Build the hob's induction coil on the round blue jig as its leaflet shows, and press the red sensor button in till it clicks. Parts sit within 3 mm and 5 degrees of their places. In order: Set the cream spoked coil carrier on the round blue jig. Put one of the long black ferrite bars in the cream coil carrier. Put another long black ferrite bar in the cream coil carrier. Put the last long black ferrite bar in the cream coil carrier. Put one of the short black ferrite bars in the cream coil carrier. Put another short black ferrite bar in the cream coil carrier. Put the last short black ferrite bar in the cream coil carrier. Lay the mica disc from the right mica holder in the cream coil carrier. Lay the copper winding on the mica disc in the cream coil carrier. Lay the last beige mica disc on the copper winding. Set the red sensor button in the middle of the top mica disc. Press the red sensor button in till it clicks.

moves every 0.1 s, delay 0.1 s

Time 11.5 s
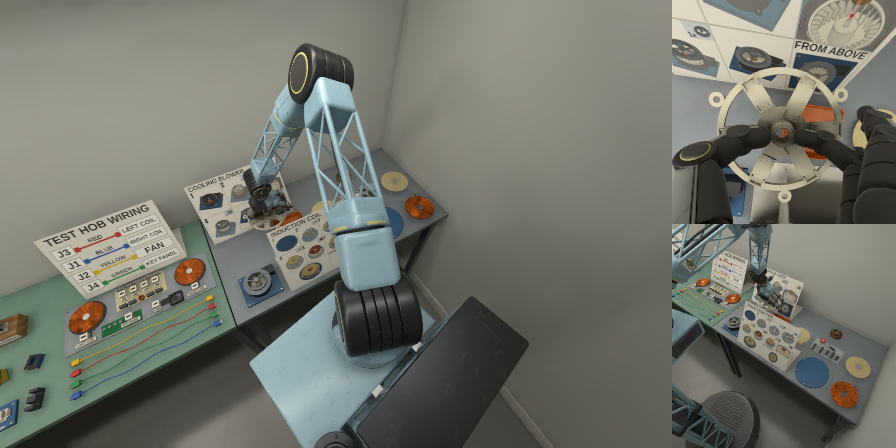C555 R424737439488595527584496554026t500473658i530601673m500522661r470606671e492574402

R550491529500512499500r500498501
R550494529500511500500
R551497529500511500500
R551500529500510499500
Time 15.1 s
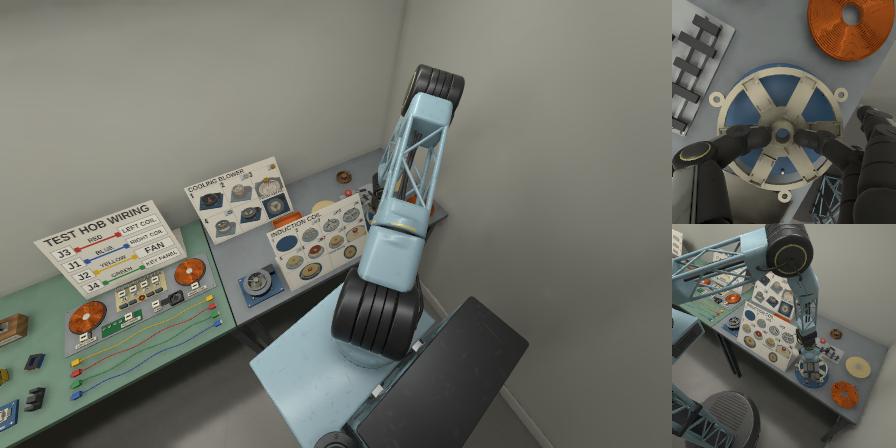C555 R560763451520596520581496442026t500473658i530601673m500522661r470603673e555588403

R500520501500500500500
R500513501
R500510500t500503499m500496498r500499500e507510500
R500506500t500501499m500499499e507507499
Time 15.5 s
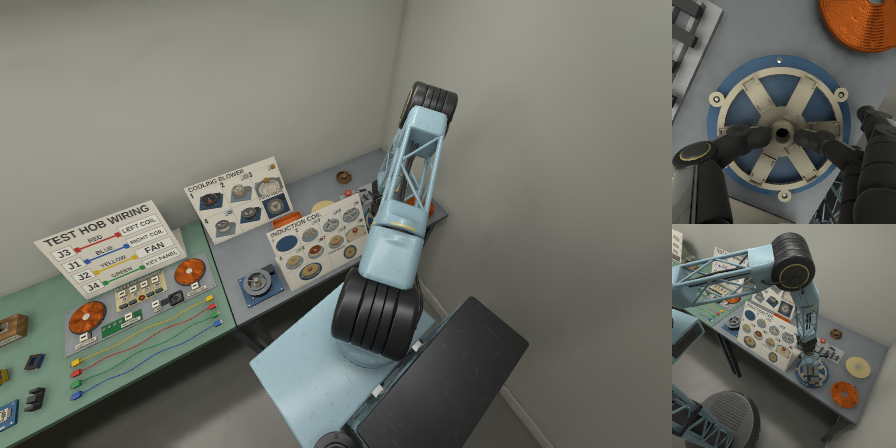C555 R560773452519596520581496442026t500473658i530601673m500522661r470603673e556597405

R500502499t500499500m500501500r500501500e502503500
Rr500500501
Rt500498500m500501500r500500501
Rm500502500r500499500
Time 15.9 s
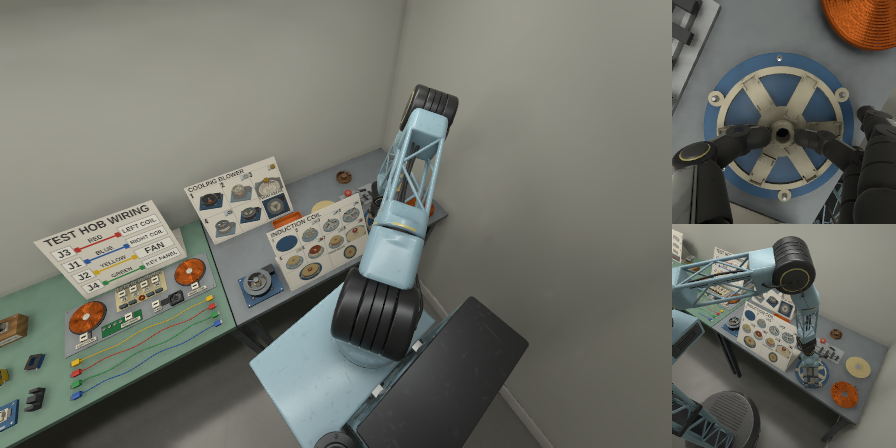C555 R560775452520596520581495442027t500472658i530601673m500523660r470604672e557599405

Rt500496500m500504500r500501499
Rt500494501i500508496m500507500r500502498
Rt500495500i500514491m500505500r500507495
Rt500499500i500516490r500517488
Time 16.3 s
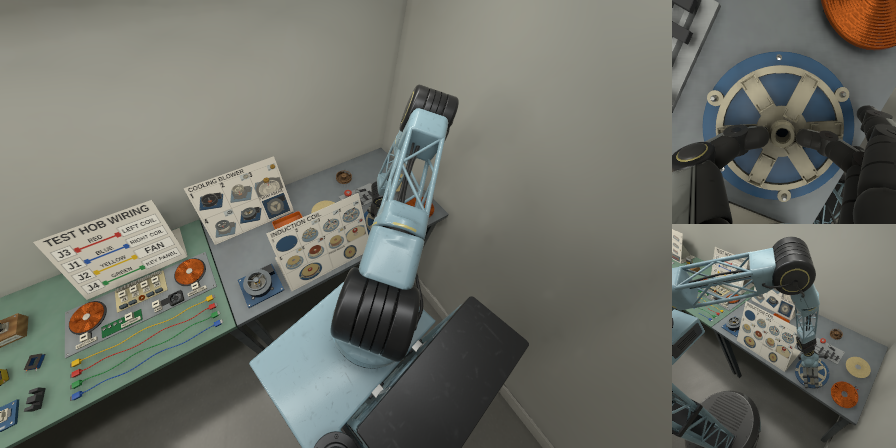C555 R560775452519596520581495442034t500469658i530602673m500526660r470605671e557599405

Ri500515490r500516488
Rt500502500i500510492r500512491
Ri500507494r500504496
Rr500505496
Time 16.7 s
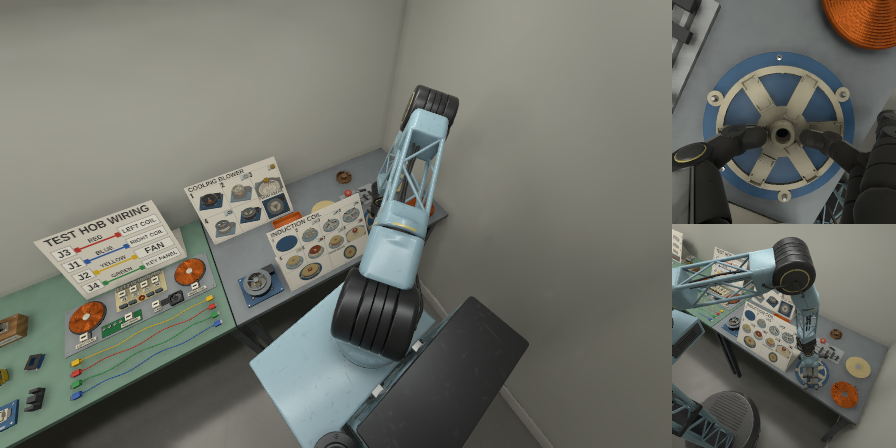C555 R560775452519596520581496442038t500468658i530620661m500529661r470620661e557599405

hold
Ri500502499r500505496
hold
R500498500t500502500m500498499r500502498
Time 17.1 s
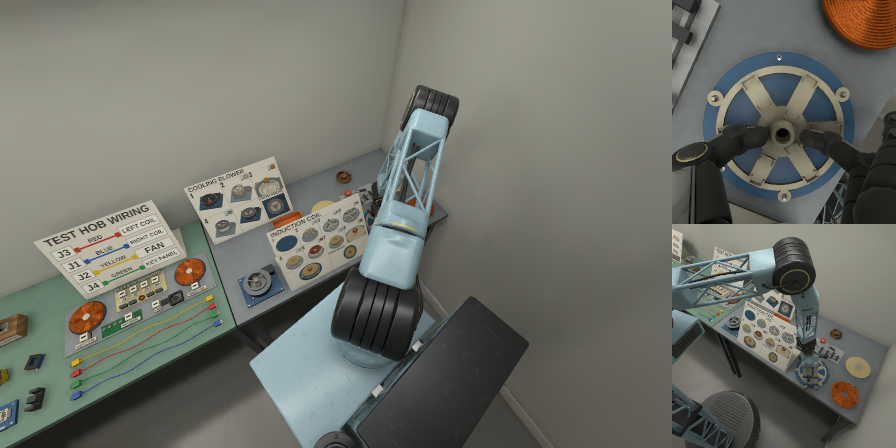C555 R560775452519596520581496442037t500469658i530624657m500529661r470623659e557599405

R500488501t500505500m500494499
R499478502500499500500t500508500m500491500
R496478506498494500500t500511500m500489500
R493483511497489500500t500500499i500499501m500498499r500498501e479484502
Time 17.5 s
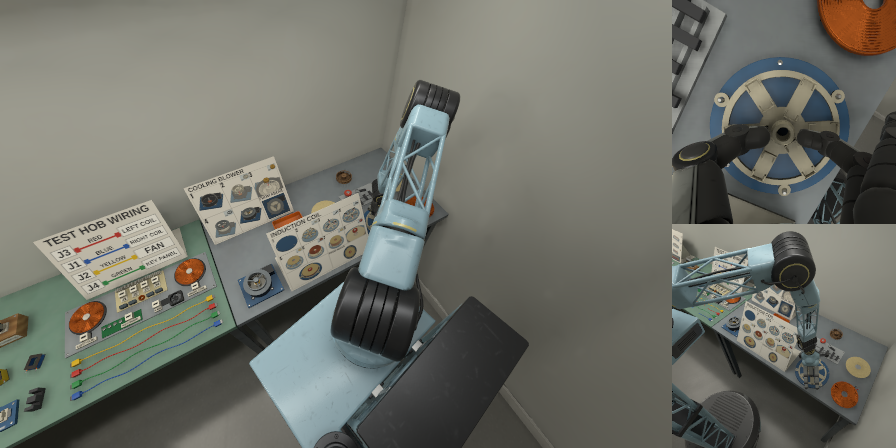C555 R560770452519596520582496442029t500472658i530625657m500524660r470625657e556594404

R490486516497487500500t500497500i500499500m500499500r500499500e493490499
R491491515496487501500t500499500i500500499m500498500r500501500e508498497
R492496515496487501500t500503500i500501499e518505496
R491499516496487500500t500506500
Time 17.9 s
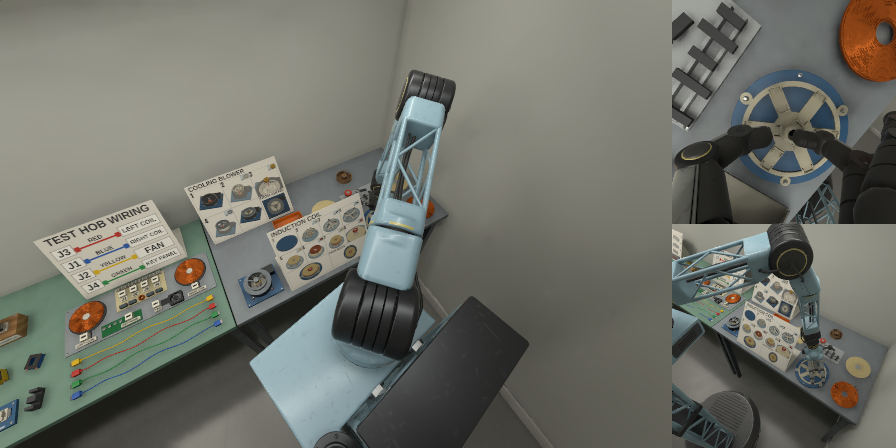C555 R557764458516597519590494458023t500474658i530623658m500520660r470624657e552590404

R491499516496486500500t500506500m500498500
R488498519496483501500t500502499i500498502m500497499r500498502e535518491
R486497523495480501500t500499500i500499501m500499500r500500501e543527488
R485498526494478501500t500499500e543538488
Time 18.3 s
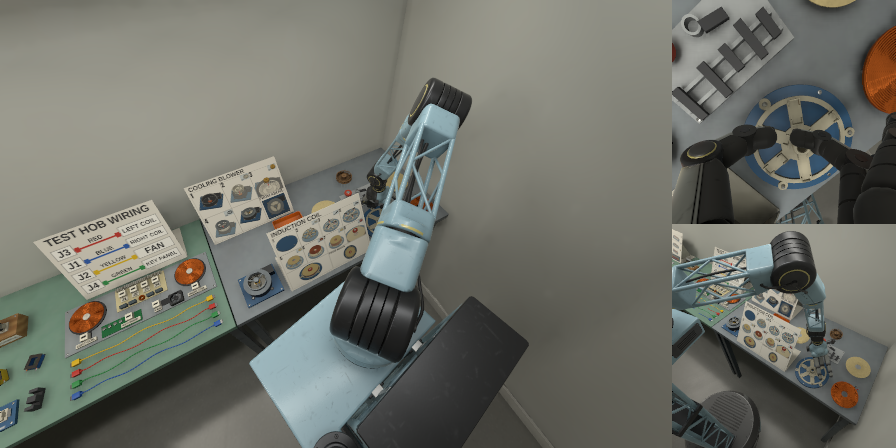C555 R552763465512598515597492479014t500480658i530625657m500517660r470625657e564596402

R484497529494476501500t500501499i500498501m500498499r500498502e539545488
R483497531494474501500t500502500i500500499m500501500r500499500e528548491
R483496531494473501500i500501499r500501499e508542500
R482498530494474501500
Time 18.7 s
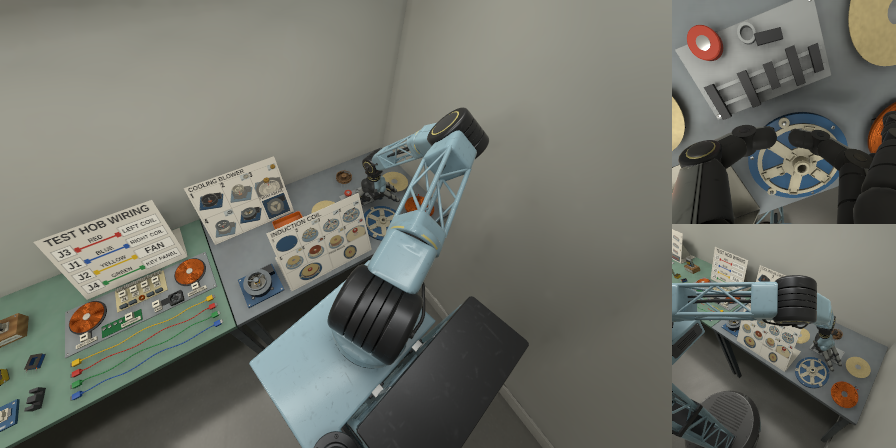C555 R545762477507599509599492515013t500479657i530623658m500515659r470623659e579614398

R484498526495478501500r500505496
R488498519496484500500t500501500
R494499510498491500500r500502498
hold
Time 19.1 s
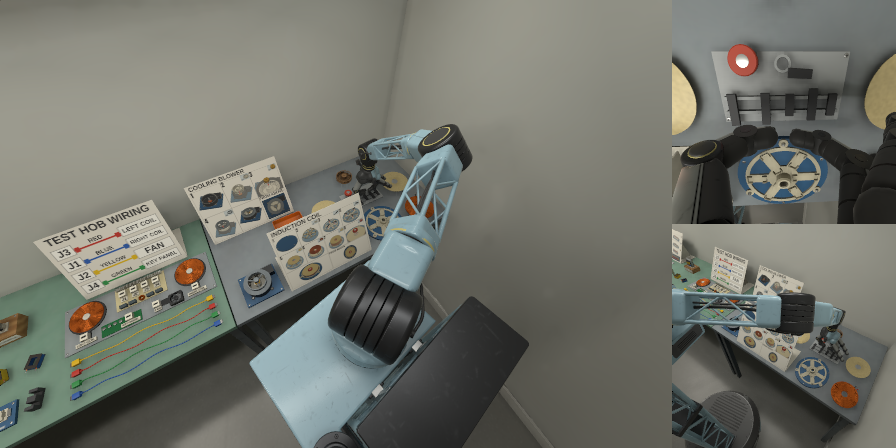C555 R539761488504600502589496546013t500480658i530625657m500517660r470625657e574625401

hold
R500499500501500500500
R501500501
R506507504
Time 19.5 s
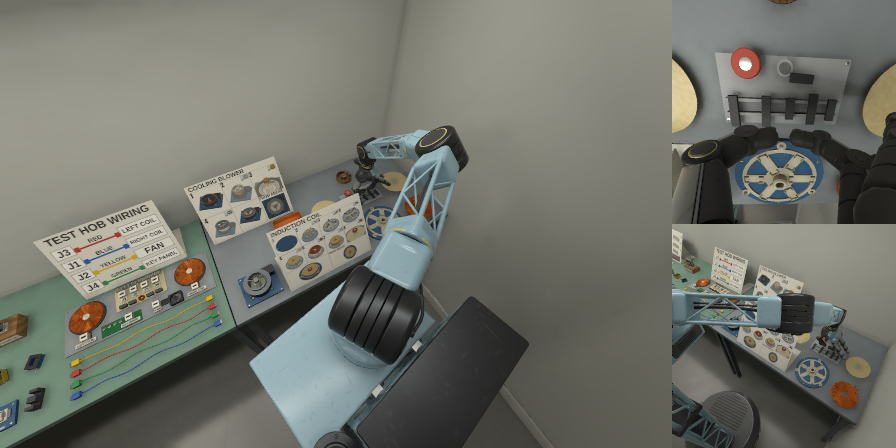C555 R538761489504600502587496548013t500481658i530625657m500517660r470625657e573626401

R512514509
R518521514499500501500
R521524516
R518523513500500501500
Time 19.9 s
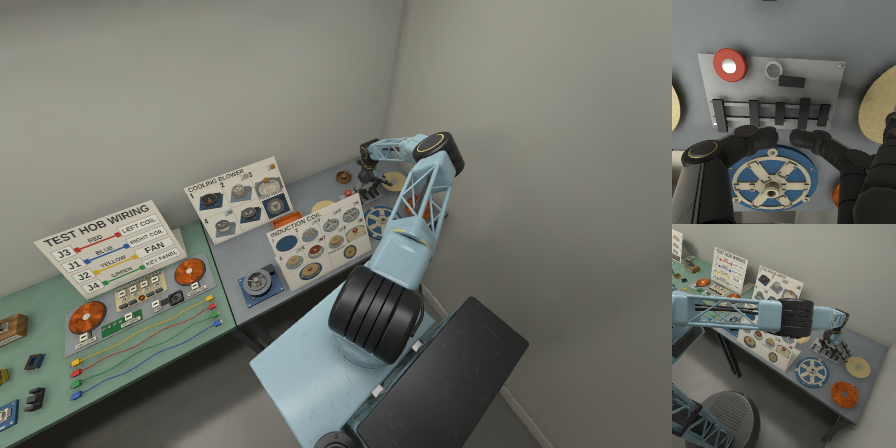C555 R543766493503600501587497549013t500481658i530625657m500517660r470625657e572633401

R513518509
R507513505
R503511502
R501506501
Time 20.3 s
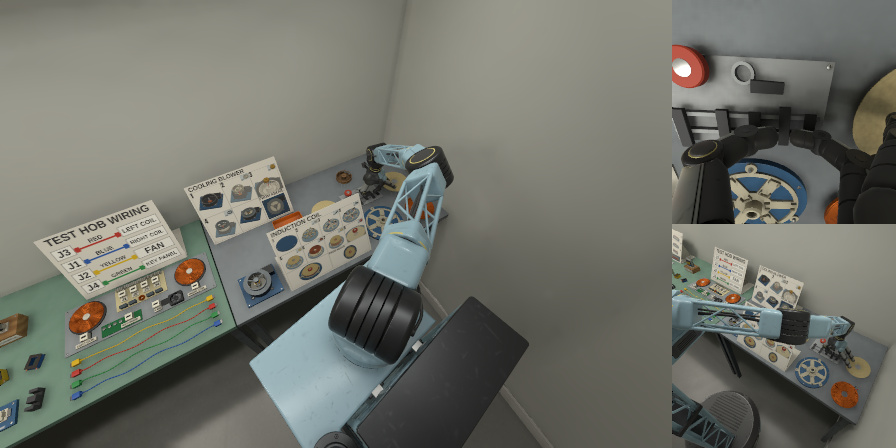C555 R549774497502600500587498549013t500481658i530625657m500517660r470625657e569644401

hold
hold
Rt500501500m500499500
Rt500504500m500496500
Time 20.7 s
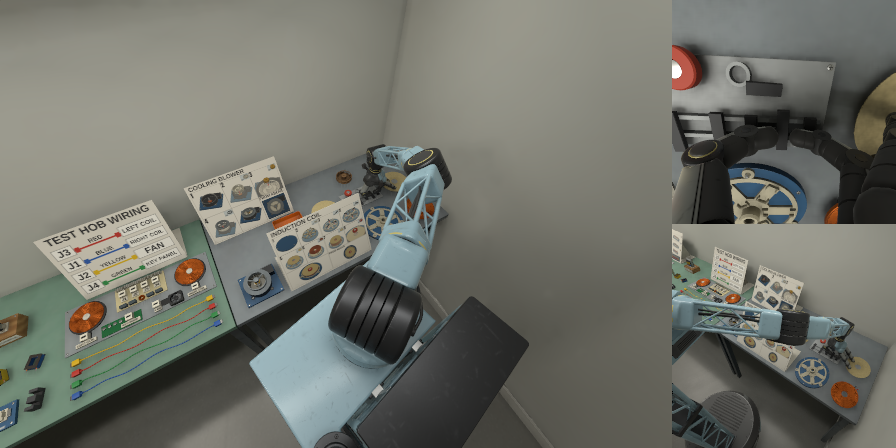C555 R549776497502600501587498549013t500481658i530625657m500517659r470625657e569645402

Rt500505500
Rm500496500
Rt500499500m500499500
Rt500500499i500497503m500497499r500496503
Ri500493506r500494505
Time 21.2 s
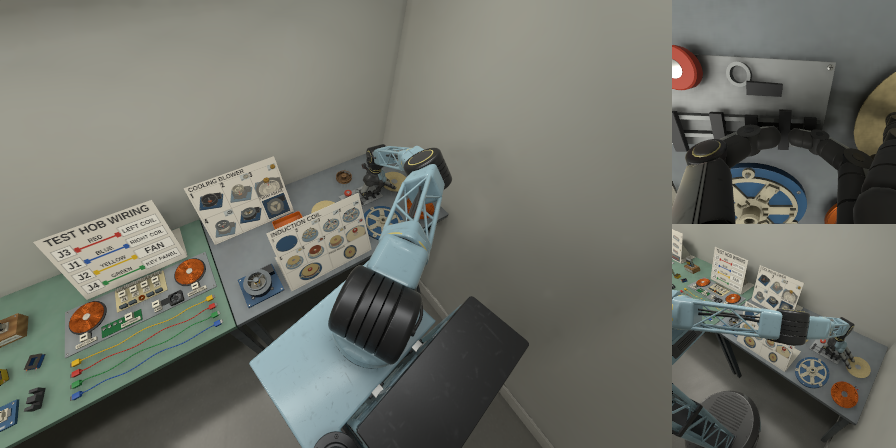C555 R549776497502600501587498549008t500484658i530625657m500515660r470625657e569645402

Rt500502499i500493506r500493506
Rt500502499r500494505
Ri500495503r500494504
Ri500496503r500496503
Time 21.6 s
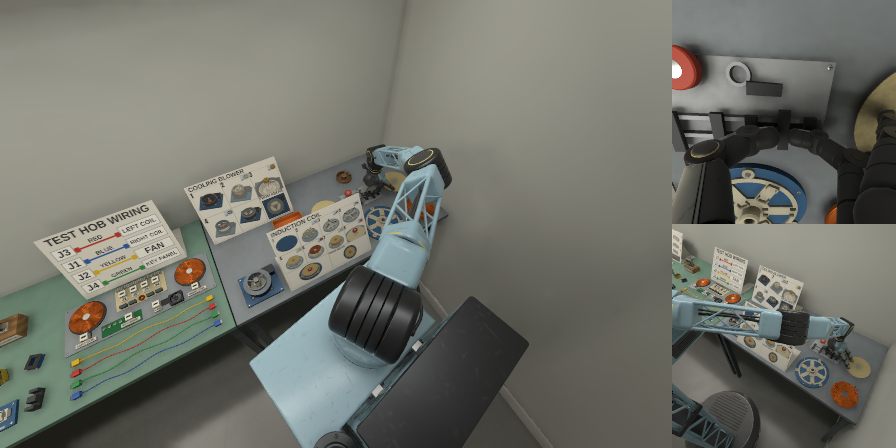C555 R549776497502600501587498549008t500483658i530618662m500514660r470618662e569645402

R499499500i500497502
R499490500
R500479498
R501477485500495500500
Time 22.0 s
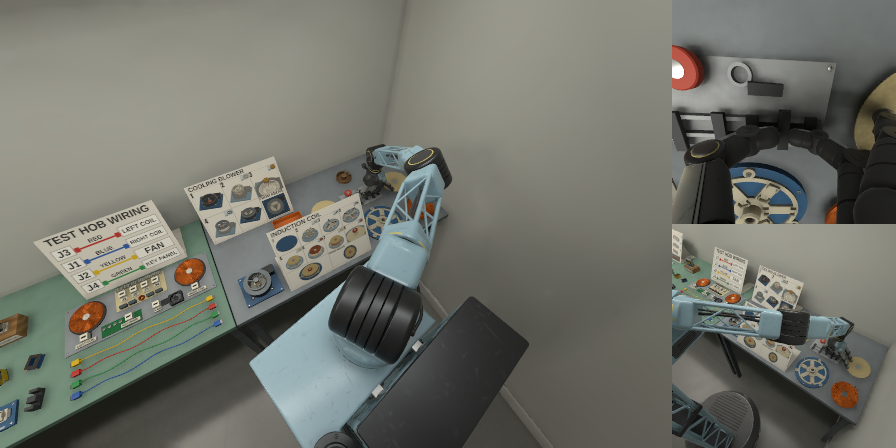C555 R549775497502600501587498549008t500483658i530614665m500514660r470614665e569644401

R500484468499488501500
R500492453499482501500
R500497445499478500500
R499501443499478500500
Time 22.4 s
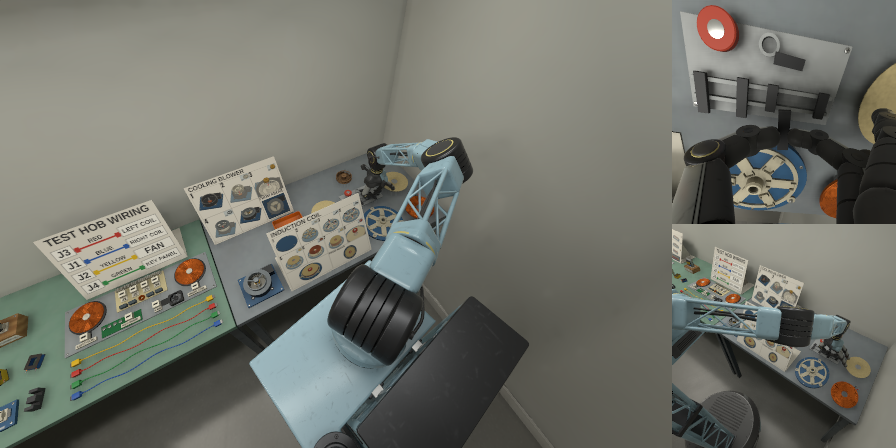C555 R549768485502600501579498562008t500483658i530614665m500514660r470614665e581632397

R498502446499479501500
R499501457499483501500
R500500469499488501500
R499500483498494500500
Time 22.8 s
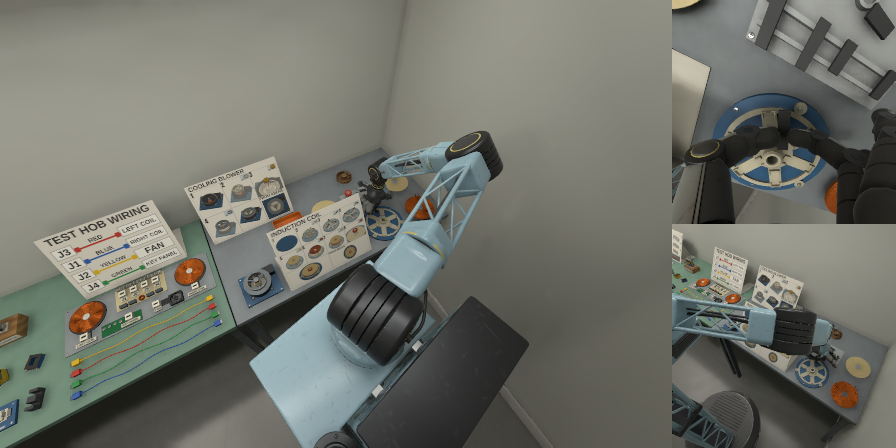C555 R549768463502600502557497582008t500483658i530614665m500514660r470614665e592622390

R500501494499498500500
hold
hold
R501508499499500499500
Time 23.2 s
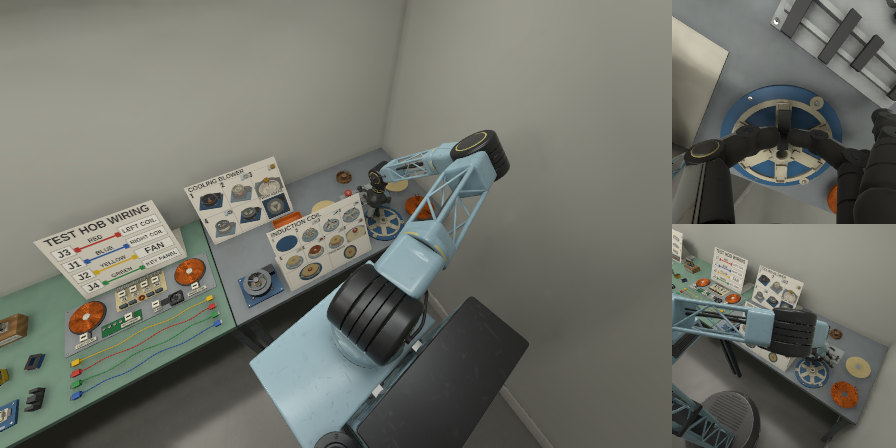C555 R549769459502600501552498585008t500483658i530614665m500514660r470614665e594620388

R502515499500500498500
R501515499
R501509500
R500505500
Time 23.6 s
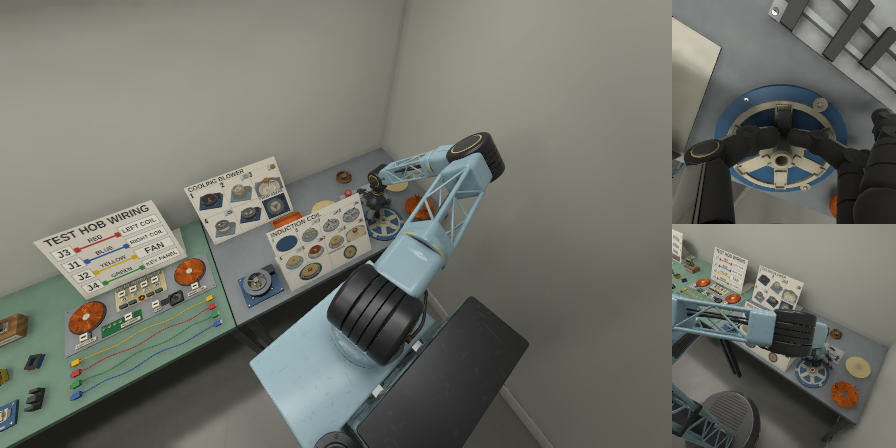C555 R549773458503600501552497585008t500483658i530614665m500514660r470614665e592623389

R499502500
R499501499
hold
R502500499
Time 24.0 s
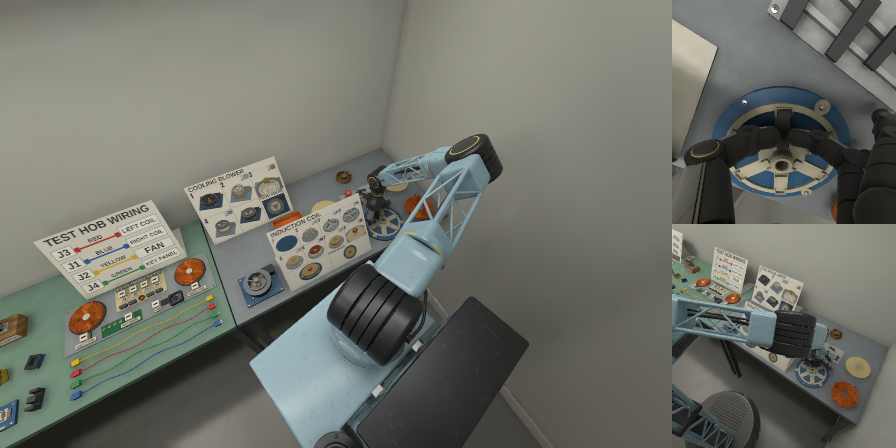C555 R549775458503600501552497585008t500483658i530614665m500514660r470614665e592625390

R502501500
hold
R499501501
hold
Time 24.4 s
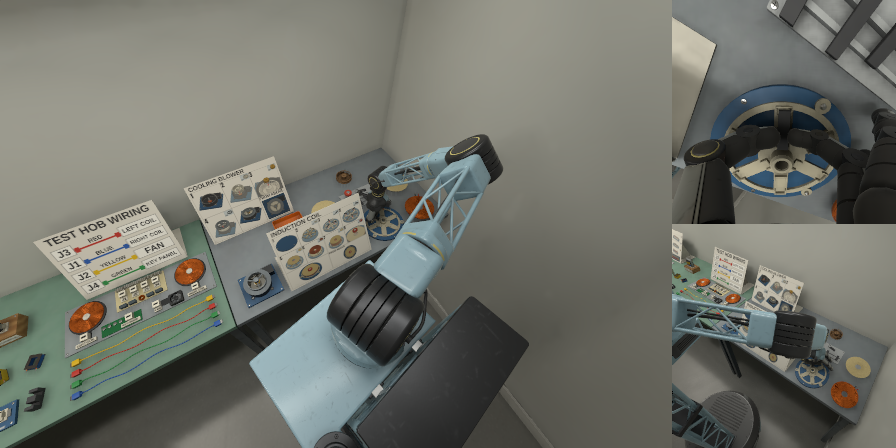C555 R549775458503600501552497585008t500483658i530614665m500514660r470614665e592625390

R498501500
R499501499
R500501498t500501500r500499500
R500501499m500499500r500499500
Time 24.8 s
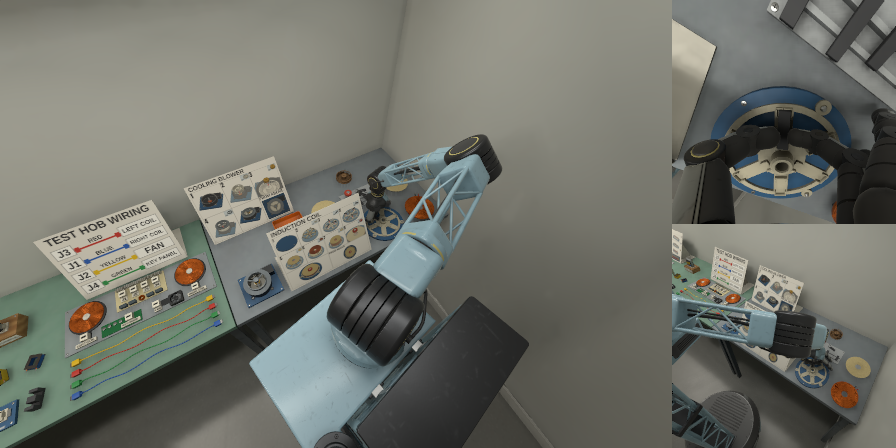C555 R549776458503600501552497585008t500483658i530614665m500514660r470614665e591625390

R500501500t500499500m500501500r500501500
hold
Rt500498500m500502500
Ri500503498m500502500r500502498
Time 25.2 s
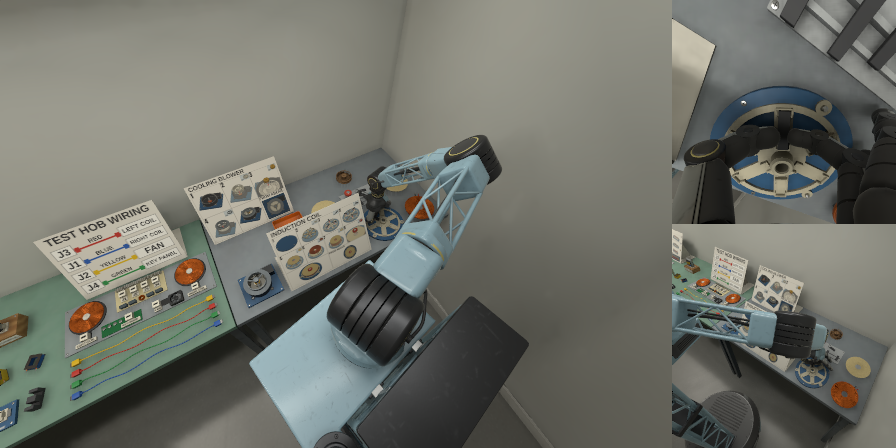C555 R549776458503600501552497585009t500483658i530614665m500515660r470616665e591625390

Ri500507495r500505496
R500498500i500508494
R500489500i500507494
R500479502r500505496
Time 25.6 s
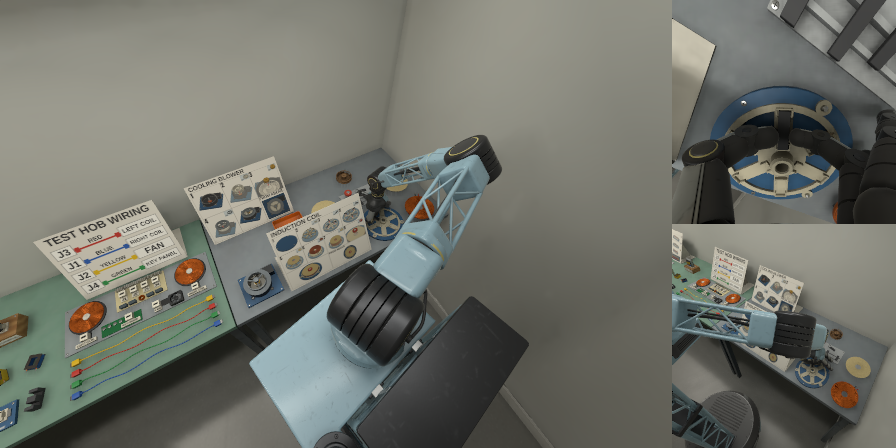C555 R549776458503600501552497585012t500481658i530620661m500516660r470618663e591625390

R498476512500501500500r500505495
R494479524500504500500i500502498
R487487538500507500500r500504496
R481495545500511500500r500503497
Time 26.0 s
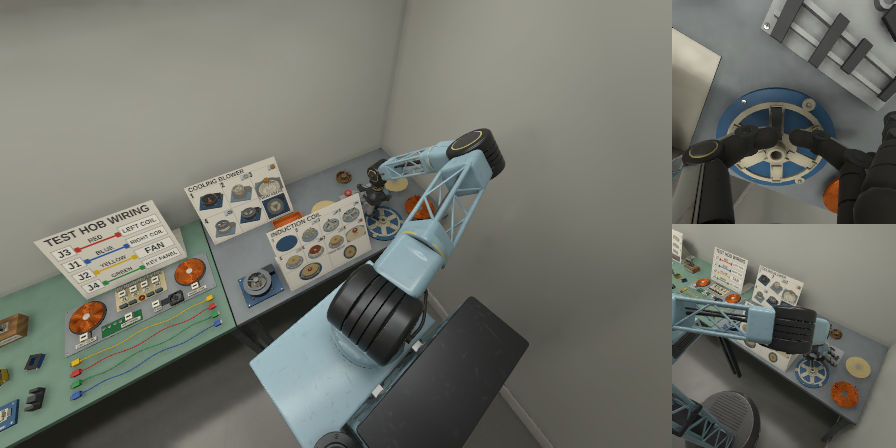C555 R548767464503600502554497584012t500481658i530624658m500516660r470620661e590620391

R469499538501516500500r500503497
R459499525502521500500
R455498511502522499500r500503497
R458498502502521499500r500506495
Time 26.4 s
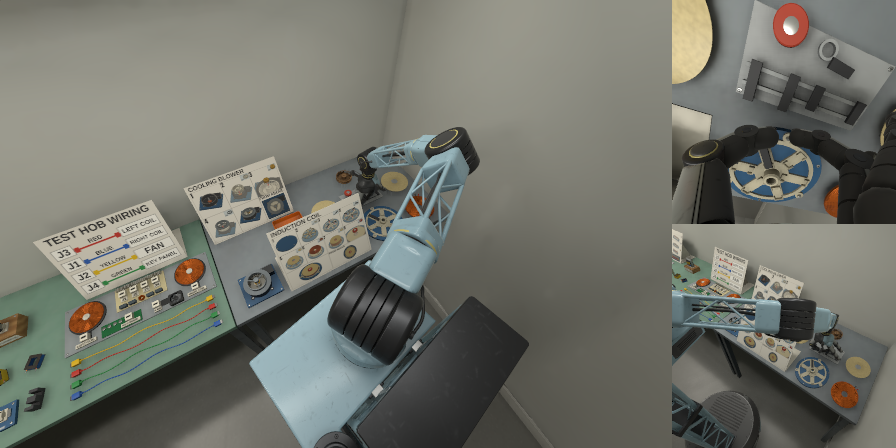C555 R536765479503600501572497569012t500481658i530625657m500516660r470619662e577625399

R467499498501516500500
R477499498501511500500
R488500498
R496500499500502500500
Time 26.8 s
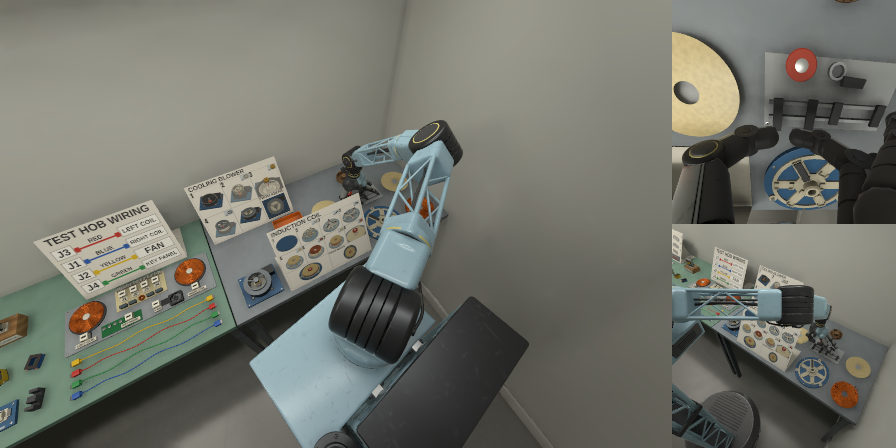C555 R521765479504600502587495549012t500481658i530625657m500516660r470623658e568623404

hold
hold
R500510500
R500519499
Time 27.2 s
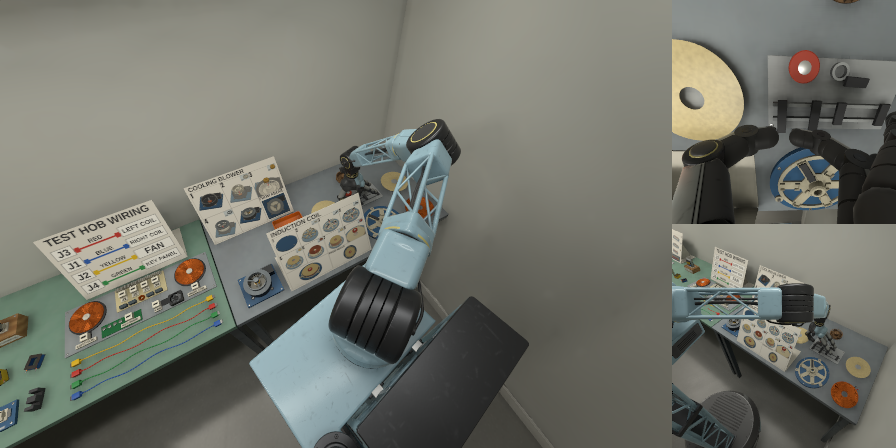C555 R520765479504600502588495548012t500481658i530625657m500516660r470624657e567623404

R500522499500501500500
R500519500
R500515500
R500511499
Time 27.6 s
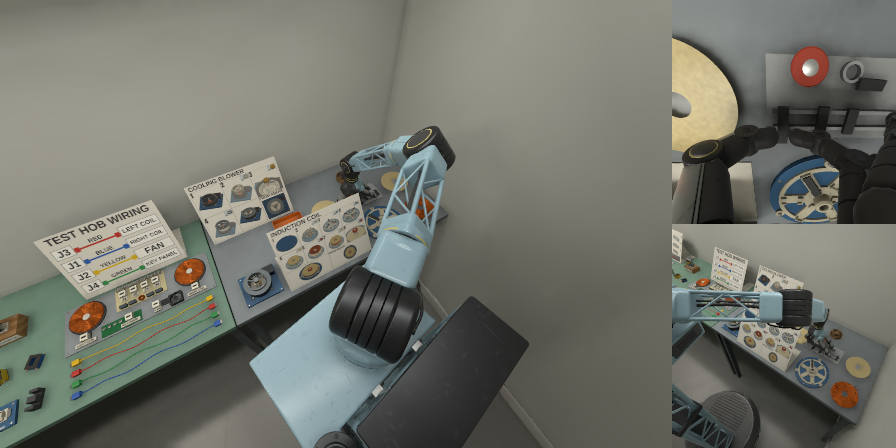C555 R520773479504600501588496547012t500481658i530625657m500516660r470624657e565630405

hold
R501501500
hold
Rt500502500m500498500
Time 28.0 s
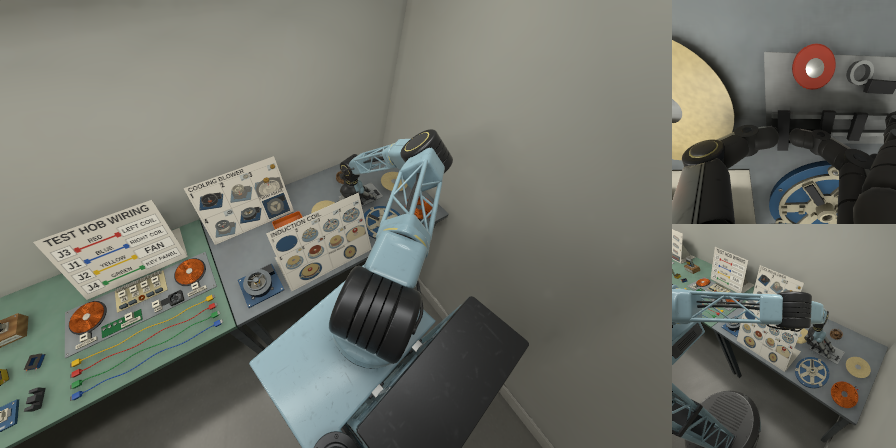C555 R520776479504600502588496547012t500481658i530625657m500516660r470624657e565632405

Rt500505500m500495500
Rm500495500
Rt500505500m500495500
Rt500501499i500499501m500497498
Ri500495504r500497502
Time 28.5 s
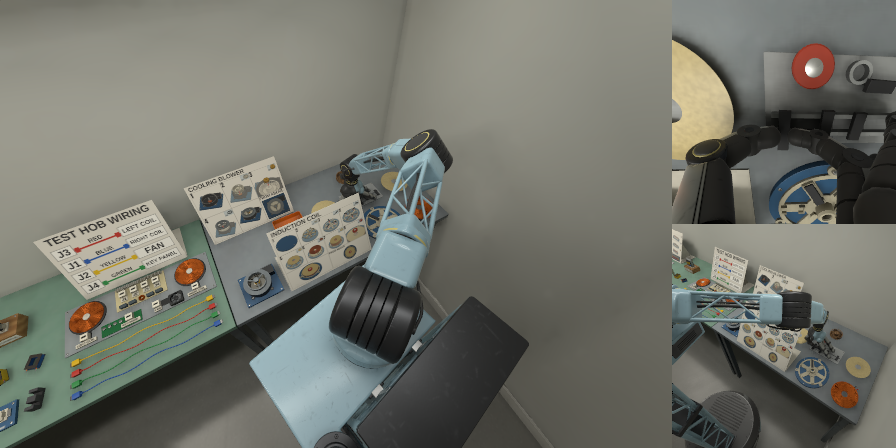C555 R520776479504600502588496547007t500484659i530625657m500514661r470624657e565632405

Ri500494505r500496503
Ri500494505r500496504
Ri500495504r500493505
Ri500495504r500493505
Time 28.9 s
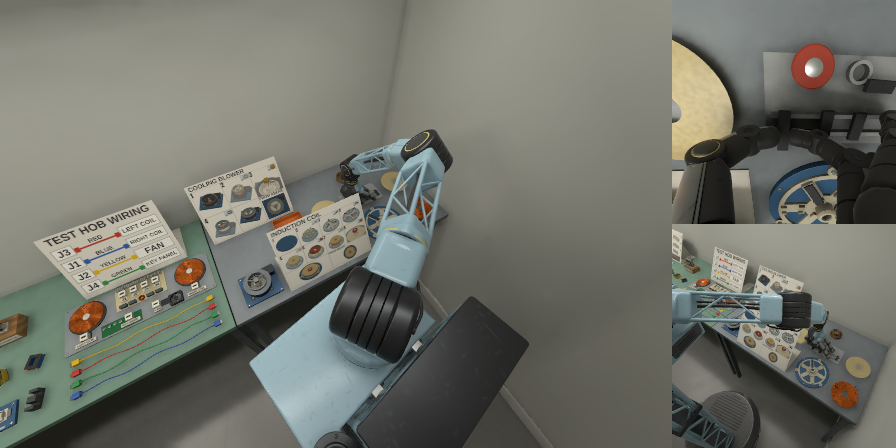C555 R521776479504600502588496547007t500483658i530620661m500514661r470621660e565632405

hold
R500498500
R500489500
R502479499500501500500i500499501
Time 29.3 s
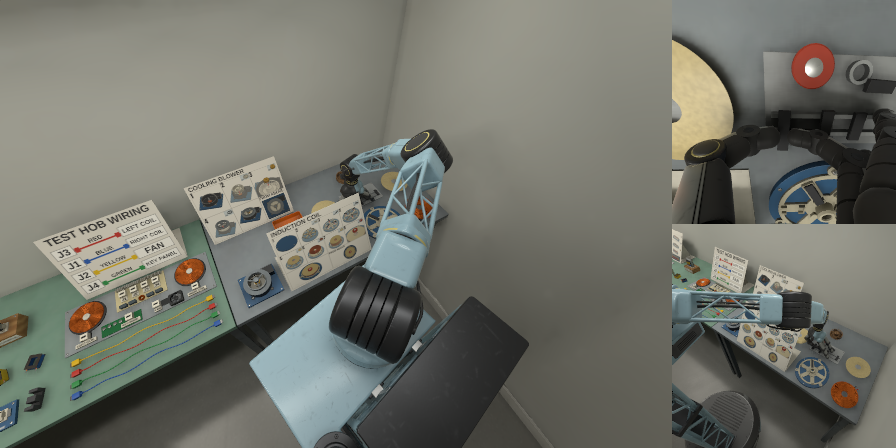C555 R521776479504600502588496547008t500483658i530615665m500514661r470614665e565632405

R514478493500505500500
R529484486500510500500
R542492481500515501500
R549498478499518501500
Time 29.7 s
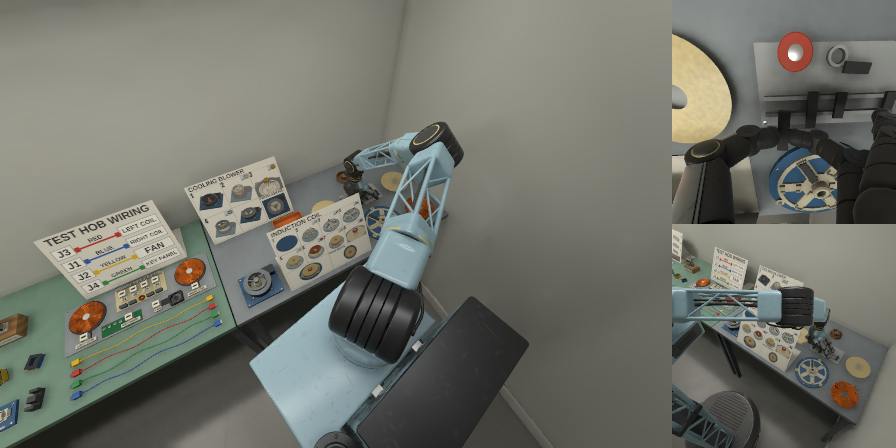C555 R527768476505600502591495540008t500483658i530614665m500514660r470614665e571624402

R550501474499519500500
R548501470499518500500
R543500463499515500500
R536500457499513500500
